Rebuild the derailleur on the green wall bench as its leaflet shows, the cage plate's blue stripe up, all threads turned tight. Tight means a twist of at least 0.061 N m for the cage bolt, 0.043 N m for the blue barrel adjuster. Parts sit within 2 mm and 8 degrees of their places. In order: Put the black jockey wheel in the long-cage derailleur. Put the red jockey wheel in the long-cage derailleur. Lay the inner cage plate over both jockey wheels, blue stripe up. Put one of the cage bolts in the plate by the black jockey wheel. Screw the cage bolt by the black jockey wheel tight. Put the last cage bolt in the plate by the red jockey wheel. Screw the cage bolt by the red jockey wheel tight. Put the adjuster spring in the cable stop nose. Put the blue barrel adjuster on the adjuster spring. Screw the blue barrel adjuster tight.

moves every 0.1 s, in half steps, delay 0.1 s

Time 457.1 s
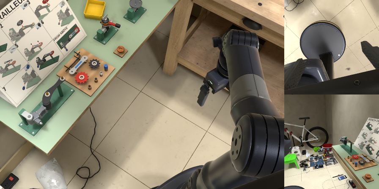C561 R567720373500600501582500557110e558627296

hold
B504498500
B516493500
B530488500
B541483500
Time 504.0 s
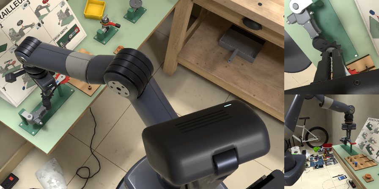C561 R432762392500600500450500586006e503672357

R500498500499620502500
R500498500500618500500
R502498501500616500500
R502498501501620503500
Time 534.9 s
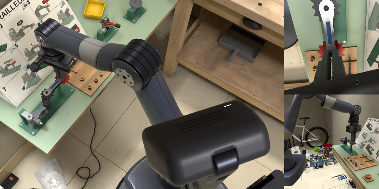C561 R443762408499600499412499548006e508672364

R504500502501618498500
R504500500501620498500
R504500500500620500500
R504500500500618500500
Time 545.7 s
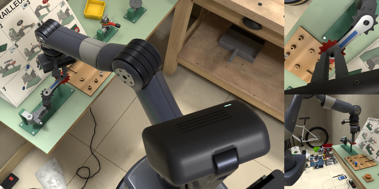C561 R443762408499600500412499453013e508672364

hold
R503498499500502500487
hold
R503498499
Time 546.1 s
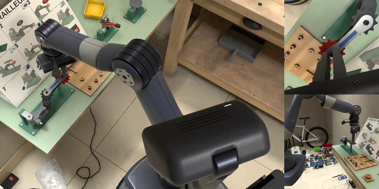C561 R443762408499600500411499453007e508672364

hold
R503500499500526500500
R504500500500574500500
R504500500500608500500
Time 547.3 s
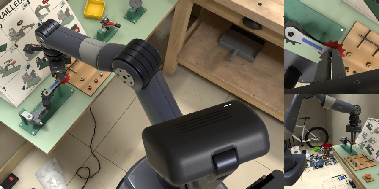C561 R443762408499600500488500599006e508672364

R504500500498618499500
R504498500500620500500
R505500498500616500500
R505500498498620499500
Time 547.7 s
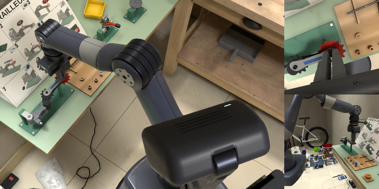C561 R443762409499600500570501572006e508672364

R505500498498620499500
R505500498498616499500
R505500498499618497500
R505500498499616497500
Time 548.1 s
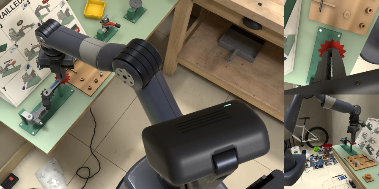C561 R443762409499600500599501490006e508672364

R504500497500618500500
R503500499500618500500
R503500499500616500500
R503498499500616500500
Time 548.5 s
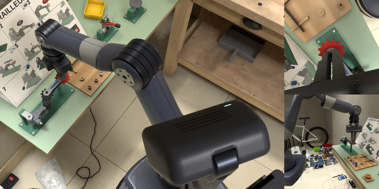C561 R443762409499600500554500416006e508672364

R503500499500618500500
R503500499500592500510
R503498499500542500507
R503498499500512500500
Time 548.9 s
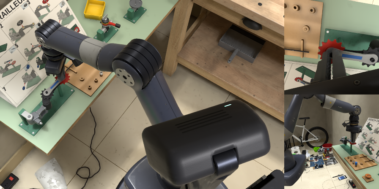C561 R443762408499600500484500401012e508672364

hold
R503498499500474500500
R503498499500426500500
R502498501500394500500
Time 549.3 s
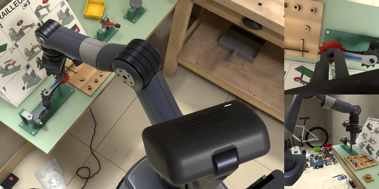C561 R443762408499600500497500400013e508672364

R502498501500384500500
R503500499500386500500
R503500499500386500500
R501498498499384502500
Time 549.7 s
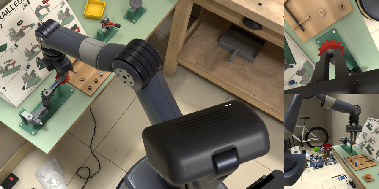C561 R443762408499600500574500433013e508672364

R501498498499386502500
R502498501500386500500
R502498501500386500500
R503498499500384500500
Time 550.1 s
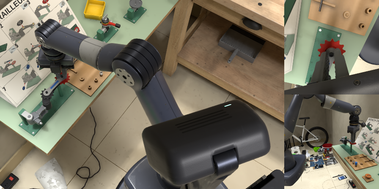C561 R443762409499600500599501513013e508672364

R503500499500384500500
R503500499500386500500
R503498499500384500500
R503498499499386502500
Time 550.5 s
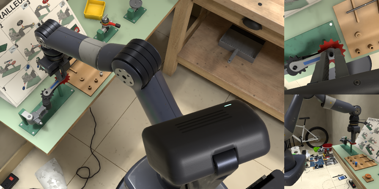C561 R443762408499600500554501584013e508672364

R502498501499384502500
R502498501502384501500
R503498499502386501500
R501498498500384500500
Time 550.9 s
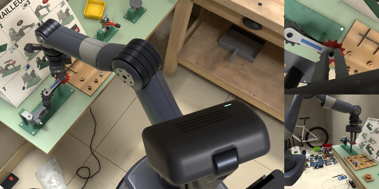C561 R443762409499600500469500595013e508672364

R501498498500386500500
R503500499500386500500
R503500499500386500500
R502498501499386502500
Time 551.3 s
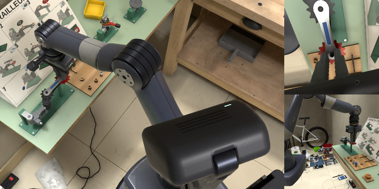C561 R443762408499600500407500538013e508672364

R503498499499386502500
R503498499502410501500
R503498499502458501500
hold
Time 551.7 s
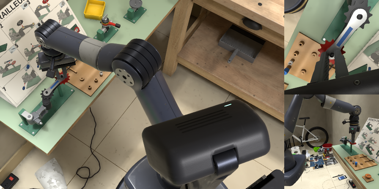C561 R443762408499600500405499468013e508672364

hold
R500498500500500500500
hold
R503500499
R503500499500500500487
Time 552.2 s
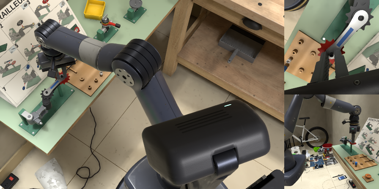C561 R443762408499600500406499466013e508672364

hold
hold
R503498499
R503498499500528500500
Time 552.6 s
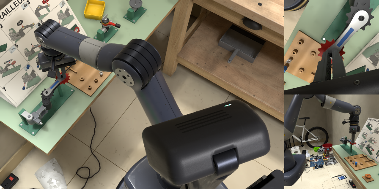C561 R443762408499600500406499466007e508672364

R503498499500574500500
R503498499500606500500
R503498499500616500500
R503498499500620500500
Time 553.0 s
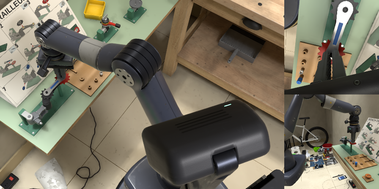C561 R443762408499600500403499524006e508672364

R503498499500616500500
R503498499500620500500
R503498499498620499500
R503498499498616499500
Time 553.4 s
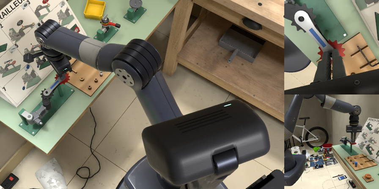C561 R443762408499600500449499586006e508672364

R503498499500618500500
R503498499500616500500
R504498497500620500500
R504498497500620500500
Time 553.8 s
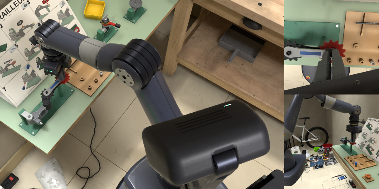C561 R443762409499600500534500594006e508672364

R504498497500618500500
R504498497498620499500
R504498497498616499500
R504498497500616500500
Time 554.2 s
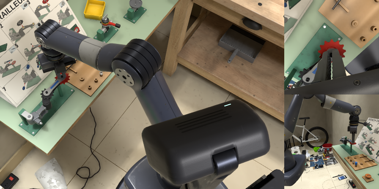C561 R443763409499600500598501521006e508672364

R504498497500620500500
R504498497500618500500
R504498497499618502500
R503498499499618502500
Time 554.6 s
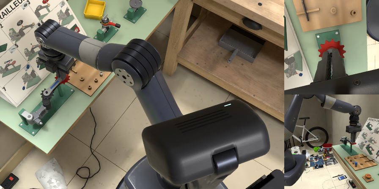C561 R443763409499600500584501445006e508672364

R503498499498618499500
R501498498498616499500
R501498498500616500500
R503498499500592500510
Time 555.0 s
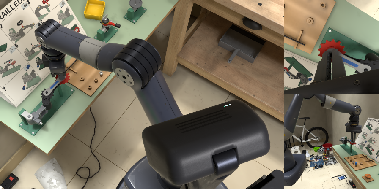C561 R443763408499600499499499400006e508672364

R503498499500546500507
hold
hold
R501498498500472500500
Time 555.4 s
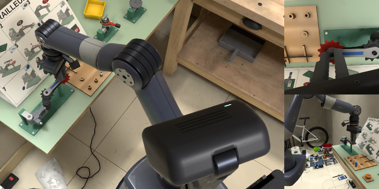C561 R443763408499600499468499405013e508672364

R503498499500426500500
R503500499502396501500
R502500501502386501500
R502498501500384500500
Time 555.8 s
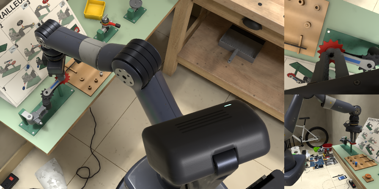C561 R443763408499600500514500401013e508672364

R503498499500386500500
R503498499499386502500
R503498499499386502500
R502498501500384500500
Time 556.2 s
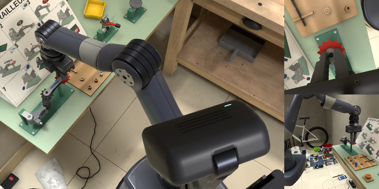C561 R443763408499600500585501447013e508672364

R500498500500386500500
R501498498500386500500
R503498499500384500500
R503498499500384500500
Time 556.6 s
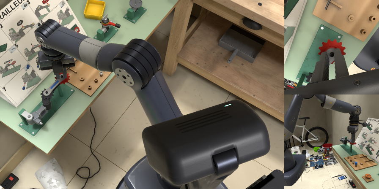C561 R443763408499600500595501531013e508672364

R503500499500386500500
R503500499500386500500
R503498499500384500500
R502498501499384502500
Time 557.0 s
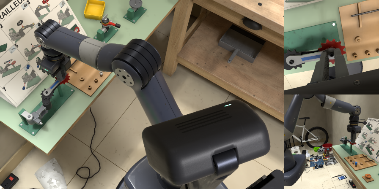C561 R443763408499600500526500597013e508672364

R502498501499386502500
R503498499502384501500
R503498499502386501500
R503498499500386500500
